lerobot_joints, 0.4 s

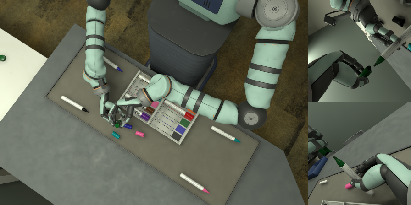R joints 26 24 -33 83 89 -31 56, 515 -18 893, -3 99 -15, 94 -2 -33, 11, tips 13 27 104, 18 50 105, 3 51 105. L joints 60 36 -76 107 -2 -65 34, 538 1 993, 93 17 -32, -21 97 -10, 11, tips 12 -26 105, 18 -50 106, 3 -50 106. Torso joints 305. Base. Camera 556 161 1893, -16 -10 -98, -54 84 0
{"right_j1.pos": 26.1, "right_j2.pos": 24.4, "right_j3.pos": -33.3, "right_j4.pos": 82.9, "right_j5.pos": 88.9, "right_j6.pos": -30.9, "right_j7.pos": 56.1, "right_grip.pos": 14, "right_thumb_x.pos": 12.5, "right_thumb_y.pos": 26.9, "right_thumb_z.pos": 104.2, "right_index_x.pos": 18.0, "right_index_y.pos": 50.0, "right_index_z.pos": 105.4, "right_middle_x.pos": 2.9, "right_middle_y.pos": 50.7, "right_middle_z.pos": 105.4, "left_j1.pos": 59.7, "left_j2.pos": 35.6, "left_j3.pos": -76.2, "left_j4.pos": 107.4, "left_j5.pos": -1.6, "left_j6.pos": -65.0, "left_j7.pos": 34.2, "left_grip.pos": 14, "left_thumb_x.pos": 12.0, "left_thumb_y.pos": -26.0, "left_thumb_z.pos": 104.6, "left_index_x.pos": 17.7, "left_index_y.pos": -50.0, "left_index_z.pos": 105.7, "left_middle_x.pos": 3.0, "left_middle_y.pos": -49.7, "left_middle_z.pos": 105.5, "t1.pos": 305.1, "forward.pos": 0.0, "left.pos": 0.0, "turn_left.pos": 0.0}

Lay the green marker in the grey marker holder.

{"right_j1.pos": 26.3, "right_j2.pos": 24.6, "right_j3.pos": -33.4, "right_j4.pos": 83.0, "right_j5.pos": 89.6, "right_j6.pos": -31.4, "right_j7.pos": 55.9, "right_grip.pos": 0, "right_thumb_x.pos": 13.7, "right_thumb_y.pos": 39.1, "right_thumb_z.pos": 100.4, "right_index_x.pos": 17.5, "right_index_y.pos": 42.7, "right_index_z.pos": 102.9, "right_middle_x.pos": 3.2, "right_middle_y.pos": 47.3, "right_middle_z.pos": 103.6, "left_j1.pos": 62.4, "left_j2.pos": 36.2, "left_j3.pos": -78.4, "left_j4.pos": 106.5, "left_j5.pos": -0.3, "left_j6.pos": -64.0, "left_j7.pos": 32.9, "left_grip.pos": 0, "left_thumb_x.pos": 12.9, "left_thumb_y.pos": -38.4, "left_thumb_z.pos": 101.1, "left_index_x.pos": 17.0, "left_index_y.pos": -41.8, "left_index_z.pos": 103.0, "left_middle_x.pos": 3.5, "left_middle_y.pos": -45.4, "left_middle_z.pos": 103.8, "t1.pos": 304.9, "forward.pos": 0.0, "left.pos": 0.0, "turn_left.pos": 0.0}
